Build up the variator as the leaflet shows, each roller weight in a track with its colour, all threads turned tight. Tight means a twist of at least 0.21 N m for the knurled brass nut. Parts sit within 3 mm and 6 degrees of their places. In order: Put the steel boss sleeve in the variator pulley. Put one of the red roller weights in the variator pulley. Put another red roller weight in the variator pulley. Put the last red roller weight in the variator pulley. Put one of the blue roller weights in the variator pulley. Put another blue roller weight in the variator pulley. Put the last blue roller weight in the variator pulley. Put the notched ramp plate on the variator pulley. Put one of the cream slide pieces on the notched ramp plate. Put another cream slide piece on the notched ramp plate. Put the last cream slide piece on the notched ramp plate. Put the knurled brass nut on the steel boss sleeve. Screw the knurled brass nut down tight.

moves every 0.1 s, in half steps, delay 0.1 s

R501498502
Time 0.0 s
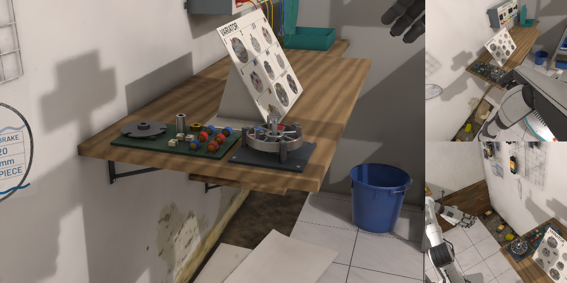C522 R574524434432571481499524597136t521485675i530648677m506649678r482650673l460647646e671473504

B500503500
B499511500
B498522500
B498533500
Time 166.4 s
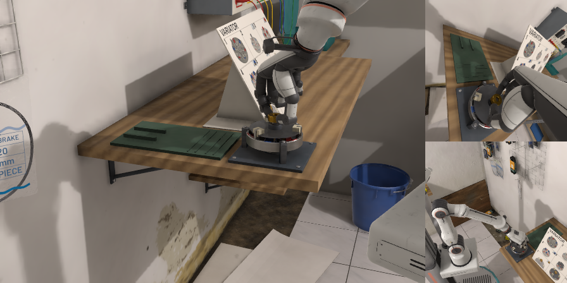C522 R535596523501600500456500590015t525541654i525592657m509562605r486557593l469555584e618473440

R502498501t500499500i500499500
R500498500499504502500t500506499i500496498m500500498r500500498l501500498
R501500498499520502500t501510497i502492496m500499495r500500496l501501496
R504500498500540500500t501510496i502490495r500500496
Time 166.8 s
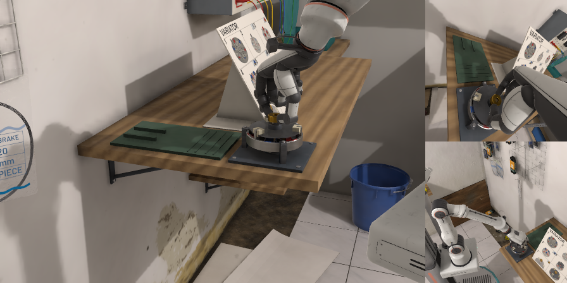C522 R535596524500600500457500590014t524540654i525589656m509562603r486557592l470555583e619473440

R503498499501556498500t502511497i502489496m500500495r500500496l501501496
R503498499501574498500t501510497m500500496r500500496l501501497
R501496498501588498500m500500496r500501496l501501497
R501498498501598498500m500500496r500501496l500501497
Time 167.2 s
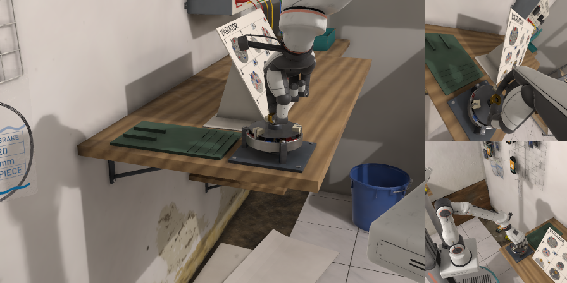C522 R535596523499600500504500600012t525542654i525588657m509562597r486558587l470557578e614473443

R500498500501602498500m500500496r500501496l500501497
R500498500499604497500i501490495m500500496r500501496l500501497
R500498500498602499500m500501496l500501497
R498498499498602499500r499501498
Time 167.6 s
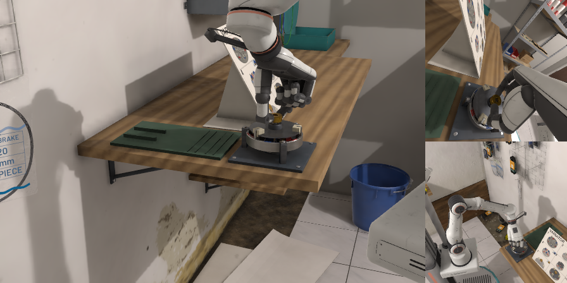C522 R535596523499600501573500569012t524541654i525588657m509562592r486559582l469558574e596477453

R498498499498602499500t502511496m500502498r499502498l500501499
R498498499498602499500
R497498501497602501500
R497498501497602501500
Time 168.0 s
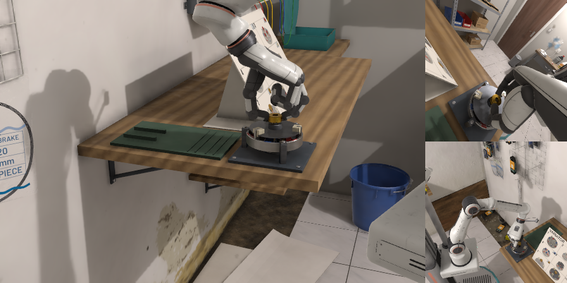C522 R535596522500600501599500487013t524542654i525589657m509564589r486560580l469560572e578487468

R499496502499602502500
R499496502499602502500
R498496503498602503500
R498496503498604503500
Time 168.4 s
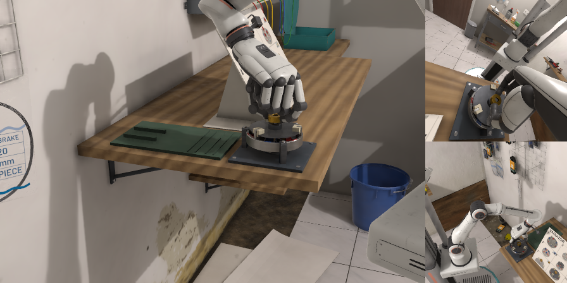C522 R534596522501600501569500428013t524542654i525589657m509564589r486561580l469560572e577492476

R499496504498596503500
R501496503499558504500
R501496503499520504500
hold
